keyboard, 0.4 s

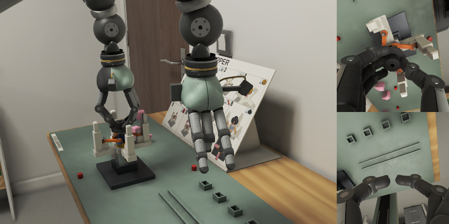R 53 297 654, 0 100 0, 18 0 -98, 8, tips 0 -13 129, 23 103 129, 0 12 131, -23 101 130. L -136 320 885, 3 100 -2, -100 3 0, 21, tips 0 19 145, 23 -15 146, 0 -19 147, -23 -15 146. Base. Camera 479, -1 32 95, 100 4 0

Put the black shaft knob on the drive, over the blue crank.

L> d1 f2 x15 thumb 0 -1 0 index 0 1 0 middle 0 1 0
